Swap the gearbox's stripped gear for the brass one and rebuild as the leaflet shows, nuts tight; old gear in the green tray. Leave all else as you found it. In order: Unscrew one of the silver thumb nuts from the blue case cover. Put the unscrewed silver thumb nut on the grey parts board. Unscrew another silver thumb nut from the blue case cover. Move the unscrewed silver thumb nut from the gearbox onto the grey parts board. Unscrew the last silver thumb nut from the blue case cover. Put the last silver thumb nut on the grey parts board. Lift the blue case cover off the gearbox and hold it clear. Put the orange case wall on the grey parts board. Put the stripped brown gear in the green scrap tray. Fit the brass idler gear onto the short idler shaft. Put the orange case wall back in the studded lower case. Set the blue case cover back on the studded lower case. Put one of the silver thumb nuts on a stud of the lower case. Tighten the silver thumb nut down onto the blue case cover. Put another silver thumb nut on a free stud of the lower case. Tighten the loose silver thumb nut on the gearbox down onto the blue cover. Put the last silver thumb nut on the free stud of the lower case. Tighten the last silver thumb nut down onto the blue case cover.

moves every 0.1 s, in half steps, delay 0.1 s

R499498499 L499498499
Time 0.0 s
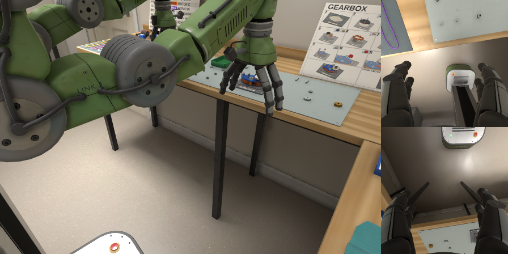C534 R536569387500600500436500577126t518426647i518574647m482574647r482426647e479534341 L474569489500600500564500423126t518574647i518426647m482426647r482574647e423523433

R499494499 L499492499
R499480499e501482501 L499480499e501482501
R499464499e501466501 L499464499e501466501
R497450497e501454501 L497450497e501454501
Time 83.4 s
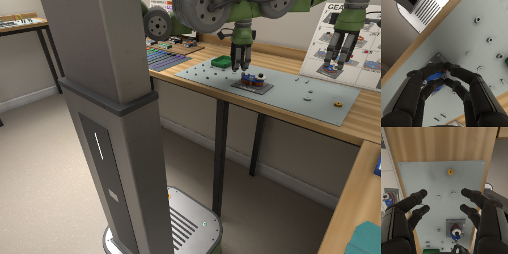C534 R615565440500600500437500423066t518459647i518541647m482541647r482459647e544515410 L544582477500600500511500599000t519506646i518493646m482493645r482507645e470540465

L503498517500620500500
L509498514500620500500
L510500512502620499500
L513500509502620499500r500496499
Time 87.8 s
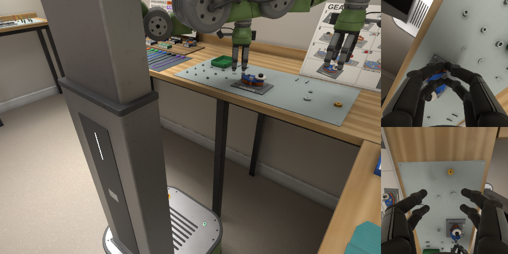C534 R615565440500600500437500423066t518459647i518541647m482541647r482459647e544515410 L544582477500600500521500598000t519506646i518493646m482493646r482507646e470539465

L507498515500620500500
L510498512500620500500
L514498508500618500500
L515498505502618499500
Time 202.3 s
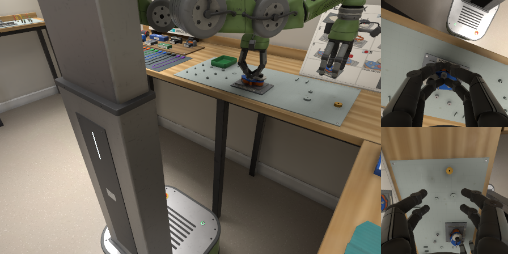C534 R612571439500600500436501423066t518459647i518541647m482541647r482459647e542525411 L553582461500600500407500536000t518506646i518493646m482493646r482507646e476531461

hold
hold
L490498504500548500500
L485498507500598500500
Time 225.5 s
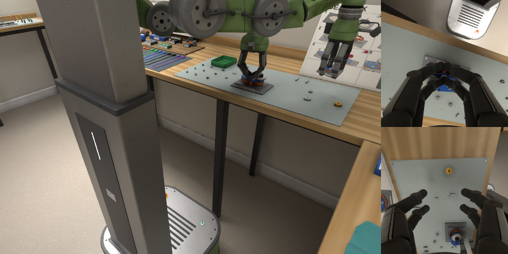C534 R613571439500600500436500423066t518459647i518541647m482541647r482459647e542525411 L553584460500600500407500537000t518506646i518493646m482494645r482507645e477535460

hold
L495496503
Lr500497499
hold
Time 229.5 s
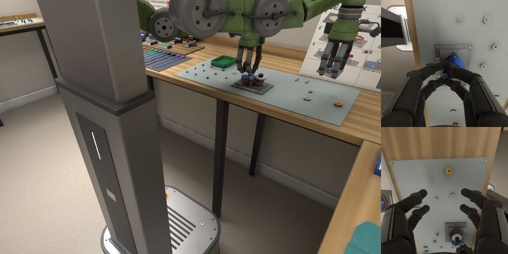C534 R612571439500600500436500423066t518459647i518541647m482541647r482459647e542525411 L552582468500600500579500561000t518506646i518493646m482494646r482507646e477541463

L499528503500518500500
L491522496500454500500e493514500
L485518491500404500500e486510497
L484518486501384502500
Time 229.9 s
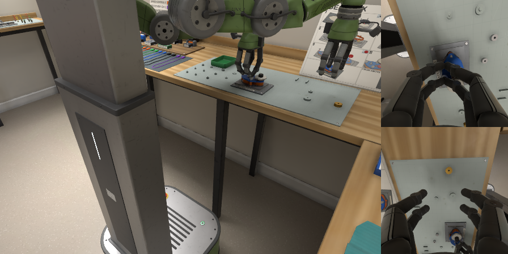C534 R612571439500600500436501423066t518459647i518541647m482541647r482459647e542525411 L551584467501600500563499578000t518506646i518493646m482493645r482506645e476542463

L487516482499378503500
L488516481499378503500
L493516481500376504500
L497516480500378504500
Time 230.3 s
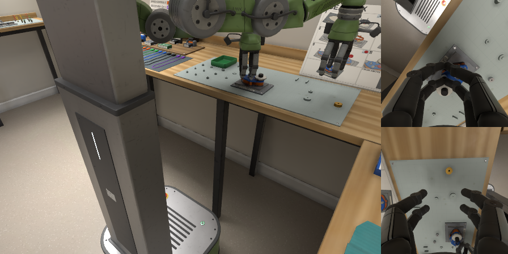C534 R612571439500600500436500423066t518459647i518541647m482541647r482459647e542525411 L550584464502600500491500600000t518506646i518493646m482494644r482506644e474540462

L500516481499376503500m500502500
L505516485497376502500r500498500e507488496
L510514489497386502500r500499500e512490497
L505500492498428504500m500501500
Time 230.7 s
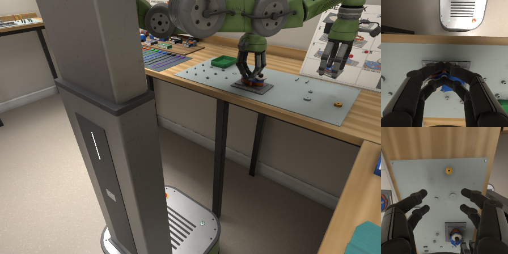C534 R612571439500600500436501423066t518459647i518541647m482541647r482459647e542525411 L553584461501600501412501548000t518506646i518493646m482494644r482507644e476535460

L496484498499478503500
L490482504498542501500
L484488508500592500500
L481498512500616500500
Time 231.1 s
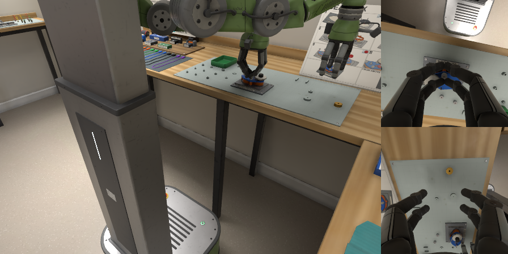C534 R613571439500600500436500423066t518459647i518541647m482541647r482459647e542525411 L551582461500600500425500566000t518506646i518493646m482494645r482507645e475535461

L486498516500620500500
L492500517500620500500m500502499
Re503498501 L496500517500618500500r500497499e509522506
L501498516501620502500
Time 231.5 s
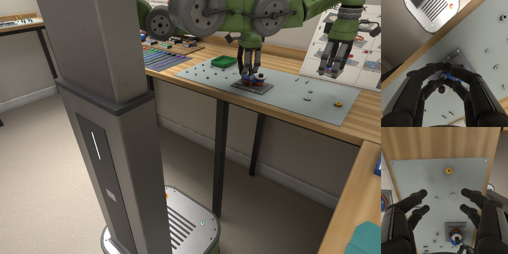C534 R612571439500600500436501423066t518459647i518541647m482541647r482459647e542525411 L550582464500600500493500600000t518506646i518493646m482494645r482507645e475538462

L503498517501620502500m500503499
L507496515500620500500
L507502512500612500500
L504516507500570500500
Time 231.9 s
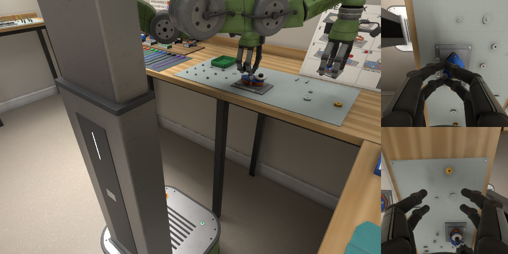C534 R612571439500600500436500423066t518459647i518541647m482541647r482459647e542524411 L552582468500600500579500561000t518506646i518493646m482494645r482507645e478542463

L498530501500518500500
L491522496501454497500
L483516492500404500500m500503500r500498500
L483516487499382503500
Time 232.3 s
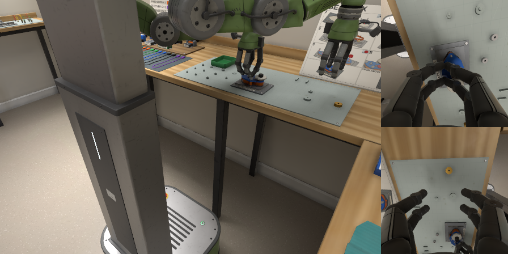C534 R612571439500600500436501423066t518459647i518541647m482541647r482459647e542524411 L551584467501600500563499578000t518506646i518493646m482494644r482506644e476543463

L487516482499378503500
L491516482502378503500
L494516483500378504500
L498516482499376503500
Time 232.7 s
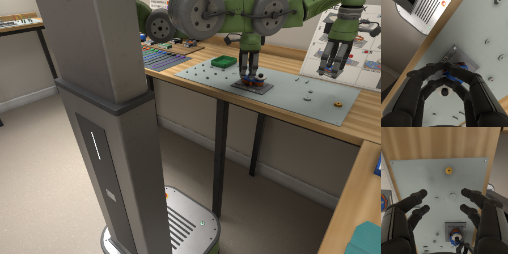C534 R612571439500600500436501423066t518459647i518541647m482541647r482459647e542524411 L550584464501600500480500598000t518506646i518493646m482494644r482506644e474539462

L501516483499376503500m500502500
L506516487499376503500r500498500
L508512490498386504500
L504498495497428502500r500499500
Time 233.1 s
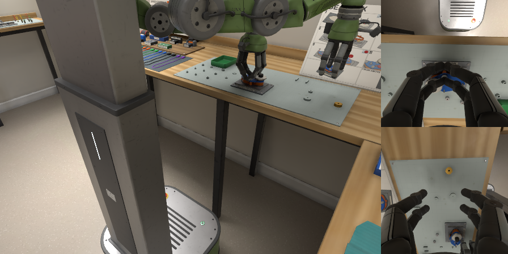C534 R612571439500600500436501423066t518459647i518541647m482541647r482459647e542524411 L553584461501600501412500547000t518506646i518493646m482494644r482506644e476534460

L499484498498472501500
L497482502
L498488504500498500500
hold
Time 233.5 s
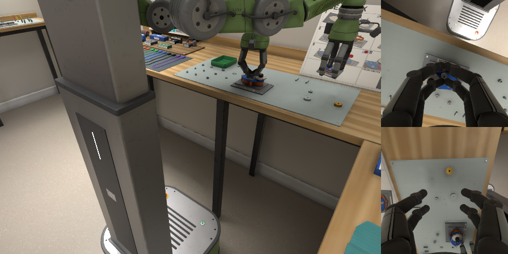C534 R613571439500600500436500423066t518459647i518541647m482541647r482459647e542524411 L553582461500600500407500536000t518506646i518493646m482493645r482507645e476532460

L498498501
L498500501r500498500
Lr500497500
L496500500500504500500
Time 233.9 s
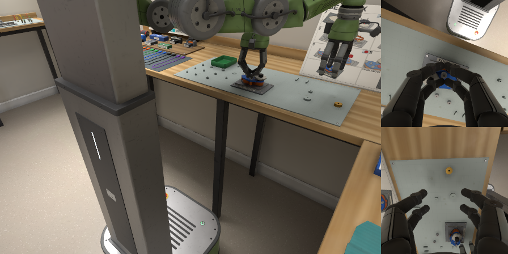C534 R612571439500600500436500423066t518459647i518541647m482541647r482459647e542524411 L553582461500600500407500536000t518506646i518493646m482494645r482507645e477532461

L493498500500528500500t500502499i500499499m500499500r500501500
L489498502500552500500t500510500i500492500m500491501r500509500
L488500503500564500500t500514501i500487501m500486502r500514501
L489500505500566500500t500512501i500488501m500488501
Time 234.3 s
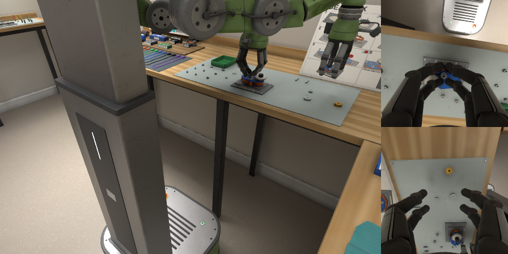C534 R612571439500600500436500423066t518459647i518541647m482541647r482459647e542524411 L552582462500600500423500564011t518514646i518487646m482487646r482513646e476533461

L489500505500568500500r500507501
L490502506500562500500t500501500i500497500
L493510504500538500500
L496518500500514500500i500501500m500501500
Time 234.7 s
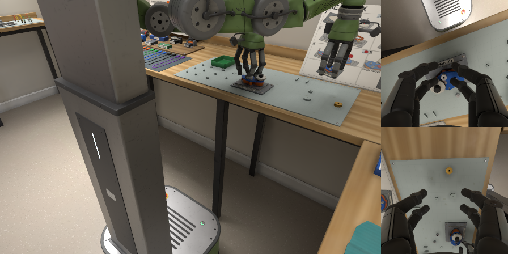C534 R612571439500600500436500423066t518459647i518541647m482541647r482459647e542524411 L550583463500600500455500589024t518520647i518480647m482480647r482520647e474536461

L497520499m500501500r500499500
L499516498t500497500i500503500m500503500r500497500
L497508499t500495500i500505500m500505500r500495500
L497502499t500495500i500505500m500505500r500495500
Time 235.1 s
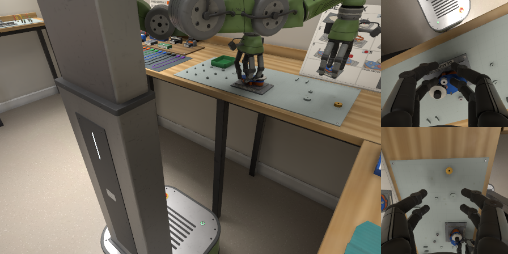C534 R612571439500600500436500423066t518459647i518541647m482541647r482459647e542524411 L550586463500600500456500590019t518517647i518482647m482482647r482518647e474537461

Lt500495500i500505500m500505500r500495500
Lt500495500i500505500m500505500r500495500
Lt500498499i500503499m500503499r500497499
Lt500496498i500507497m500508497r500492497
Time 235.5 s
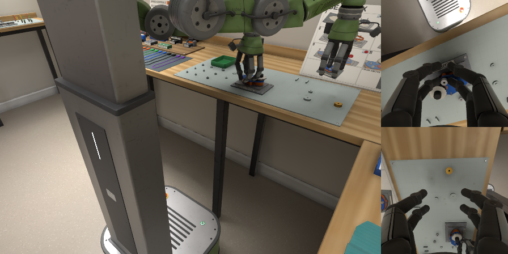C534 R612571439500600500436500423066t518459647i518541647m482541647r482459647e542524411 L550586462500600500456500590007t518511646i518488647m482486647r482514647e474538461

Lt500496497i500508496m500510495r500490495
Lt500496498m500509496
Lr500491496
Lt500499500
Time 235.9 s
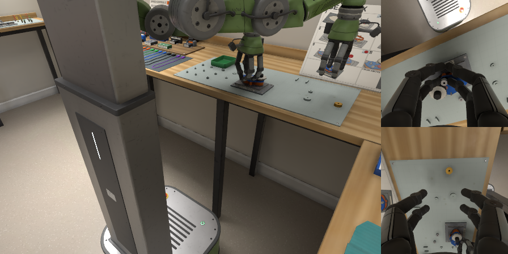C534 R612571439500600500436500423066t518459647i518541647m482541647r482459647e542524411 L550587463500600500456500590000t518508644i518494643m482487646r482513646e474538461

hold
hold
hold
hold
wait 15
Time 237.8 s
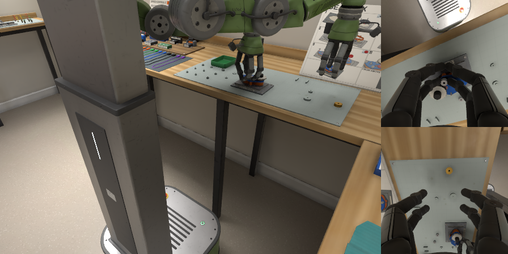C534 R612571439500600500436500423066t518459647i518541647m482541647r482459647e542524411 L550587463500600500456500590000t518508644i518494643m482486646r482513646e474538461

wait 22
L497496499
L497494499
L497494499
hold
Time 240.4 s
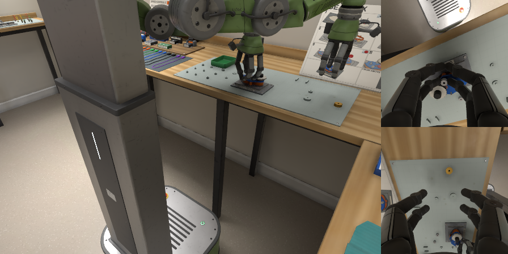C534 R612571439500600500436500423066t518459647i518541647m482541647r482459647e542524411 L550586462500600500456500590000t518508644i518494643m482486646r482513646e474537461

hold
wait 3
L498496501
hold
hold
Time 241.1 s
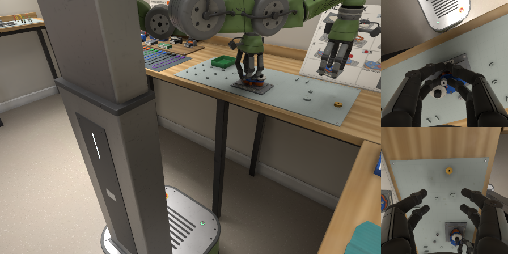C534 R612571439500600500436500423066t518459647i518541647m482541647r482459647e542524411 L550585463500600500456500590000t518508644i518494643m482487646r482513646e474537461

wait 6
L497494499i500501500r500492497
L496488500t500500499i500501500m500508497r500493497
L490482504t500501500i500499500m500507497
L482480509m500507498r500494498
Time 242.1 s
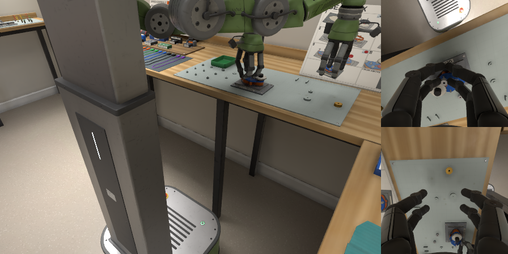C534 R612571439500600500436500423066t518459647i518541647m482541647r482459647e542524411 L550583463500600500456500590000t518509644i518494644m482487646r482513646e474536461

L469482519500498500500i500499500m500506498
L454488528500496500500
L441494538500494500500r500494498
L435498543500494500500
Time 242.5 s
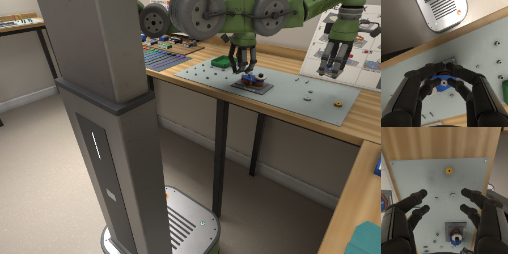C534 R612571439500600500436500423066t518459647i518541647m482541647r482459647e542524411 L541581469501600500454500589000t518509644i518493644m482486646r482513646e466537463

L430506546501494502500
L431518545501492502500i500499501m500506498
L447534533501492502500
L468548520
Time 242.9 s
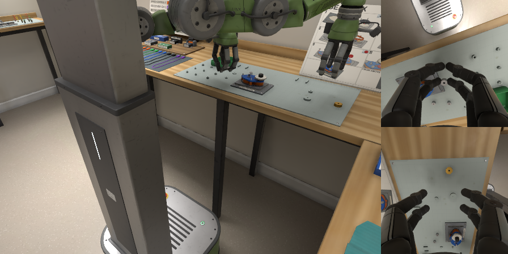C534 R612571439500600500436500423066t518459647i518541647m482541647r482459647e542524411 L528585478500600500449500586001t518509644i518492644m482486646r482513646e454540464

L485552509500496500500
L495544503
L497532499
L497520499
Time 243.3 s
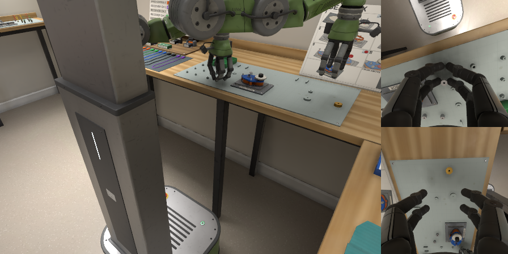C534 R612571439500600500436500423066t518459647i518541647m482541647r482459647e542524411 L526594479500600500447500585001t518509644i518492645m482486646r482513646e451544464

L497510499
L497502499
hold
hold
hold
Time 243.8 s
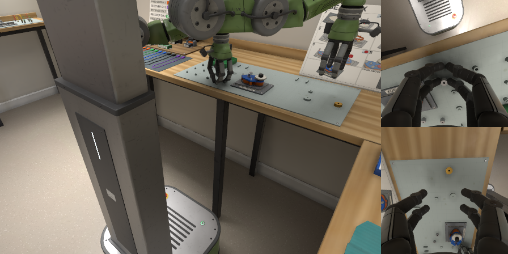C534 R612571439500600500436500423066t518459647i518541647m482541647r482459647e542524411 L526596479500600500448500585001t518509644i518492645m482486646r482513646e451545464

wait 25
Lr500495498
Lt500503501i500498500m500503499r500497499
Lt500507502i500493502m500498500r500502500
Lt500510502i500489502m500494500r500506500
Li500490502m500494501r500506501
Lt500505501m500494501r500506501
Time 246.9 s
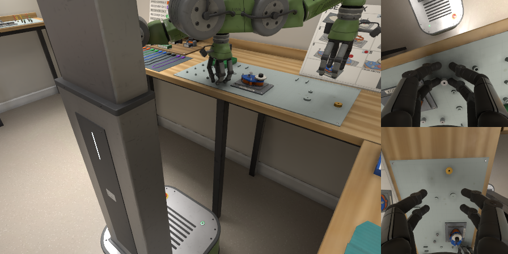C534 R612571439500600500436500423066t518459647i518541647m482541647r482459647e542524411 L526596479500600500448500585015t518517646i518485646m482483646r482516646e451545464

Li500495500m500497500r500503500
Li500496500r500502500
Lt500501500m500498500
Li500500501m500499500
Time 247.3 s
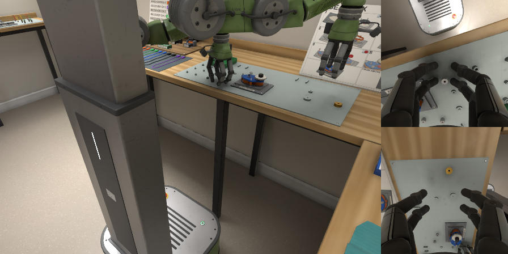C534 R612571439500600500436500423066t518459647i518541647m482541647r482459647e542524411 L526595479500600500448500585024t518519647i518479646m482480646r482520646e451545464

Li500501500m500501500
Lt500501500m500501500
Li500501500
hold
L497496499
L497490499
L497482499
L497474499t500502500i500497500m500497500r500503500
L500466500500510500500t500508500i500491500m500491500r500508500
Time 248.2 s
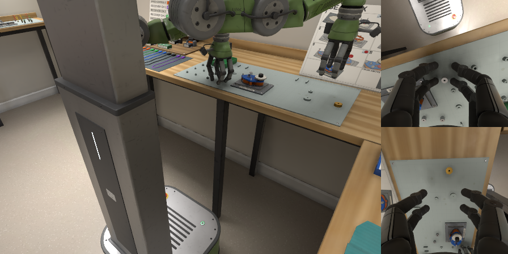C534 R612571439500600500436500423066t518459647i518541647m482541647r482459647e542524411 L526593479500600500448500585024t518520646i518480646m482480646r482520646e451544464

L506458499500524500500t500513500i500486500m500486500r500513500
L519452493500542500500t500517500i500483500m500483500r500517500
L537452487500560500500t500513500i500486500m500486500r500514500
L553466484500572500500
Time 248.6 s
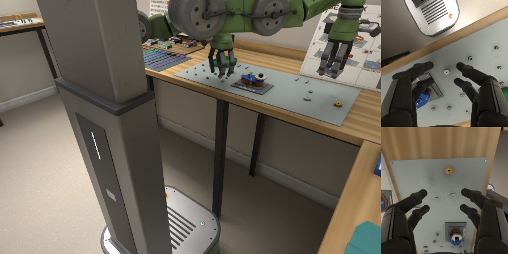C534 R612571439500600500436500423066t518459647i518541647m482541647r482459647e542524411 L529584478500600500468500595054t518536647i518465647m482465646r482535647e457540464

L563484480500578500500
L567496480500580500500
L566498478500580500500
L563498480500572500500
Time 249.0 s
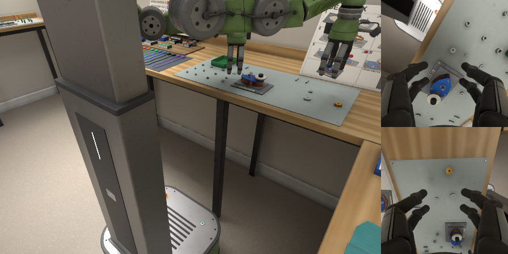C534 R612571439500600500436500423066t518459647i518541647m482541647r482459647e542524411 L543581474499600500526500597065t518540647i518459647m482459646r482540646e471538465

L558498480501560497500
L547498485501542497500
L533498489501526497500
L517498494499514498500
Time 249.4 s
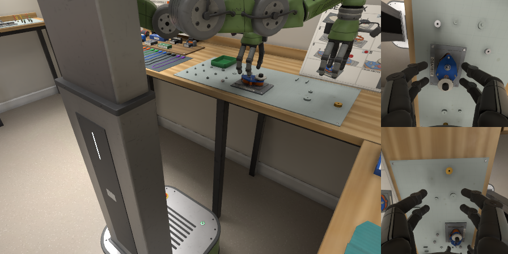C534 R612571439500600500436500423066t518459647i518541647m482541647r482459647e542524411 L555581470499600500561500579065t518541647i518459647m482459646r482540646e481537464

hold
hold
hold
hold
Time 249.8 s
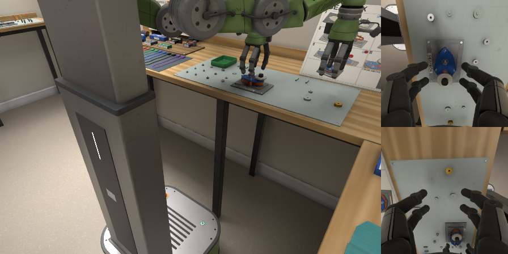C534 R612571439500600500436500423066t518459647i518541647m482541647r482459647e542524411 L557581470500600500565500576065t518541647i518459647m482459646r482540646e482537464

hold
hold
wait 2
L500518500
L502538499
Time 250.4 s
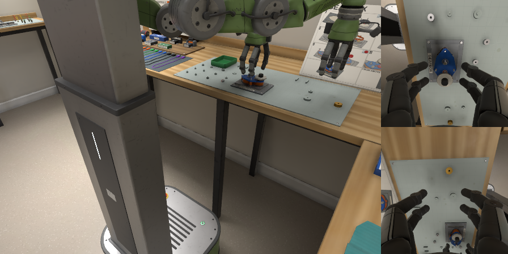C534 R612571439500600500436500423066t518459647i518541647m482541647r482459647e542524411 L557581470500600500564500576065t518541647i518459647m482459646r482540646e482537464

L500542500500498500500
L499532498501498497500
Re503498501 L497518499e497518499
hold
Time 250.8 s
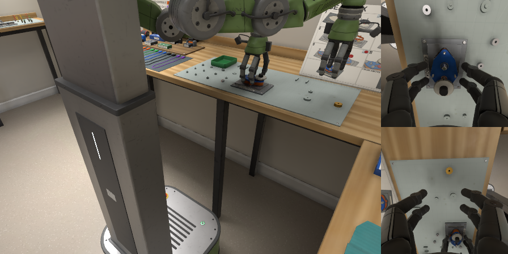C534 R612571439500600500436500423066t518459647i518541647m482541647r482459647e542524411 L558590470500600500564500577065t518541647i518459647m482459646r482540646e481541464

hold
Lt500497500i500503500m500503500r500497500
Lt500491500i500508500m500508500r500492500
Lt500488500i500512500m500512500r500488500
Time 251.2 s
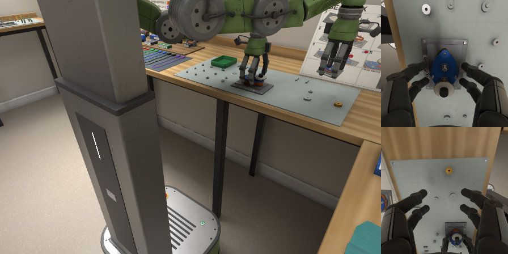C534 R612571439500600500436500423066t518459647i518541647m482541647r482459647e542524411 L558590470500600500564499577059t518537647i518462647m482462646r482538647e481541464

Lt500488500i500512500m500512500r500488500
Lt500498500i500504500m500504500r500496500
Lt500493498i500511498m500510498r500490498
Lt500486495i500521493m500520494r500481494
Lt500482494i500525492m500524492r500476492
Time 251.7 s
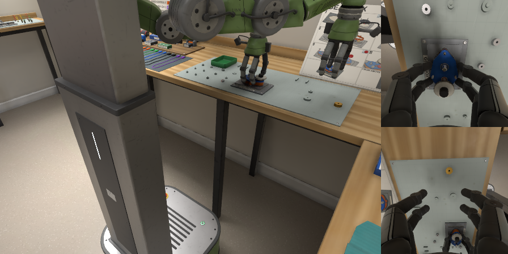C534 R612571439500600500436500423066t518459647i518541647m482541647r482459647e542524411 L558590470500600500564499577043t518529647i518470647m482470646r482529646e481541464

hold
L497494499m500522493r500478493
L497490499
L497486499
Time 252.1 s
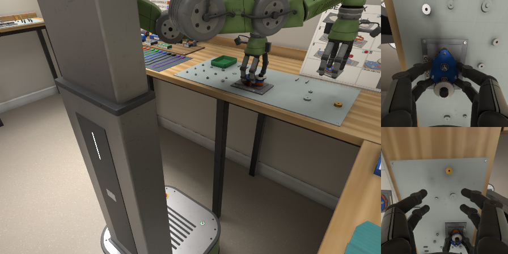C534 R612571439500600500436500423066t518459647i518541647m482541647r482459647e542524411 L558589470501600500564499577042t519529646i518470646m482472646r482528646e481541464

L497484499
L497484499
L497482499
L498478501
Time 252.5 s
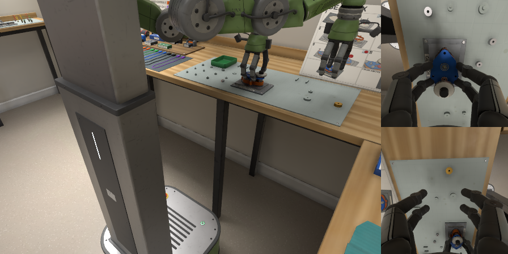C534 R612571439500600500436500423066t518459647i518541647m482541647r482459647e542524411 L558586470501600500564499577042t519529646i518470646m482472646r482528646e482540464

L497478499
L497486499
hold
hold
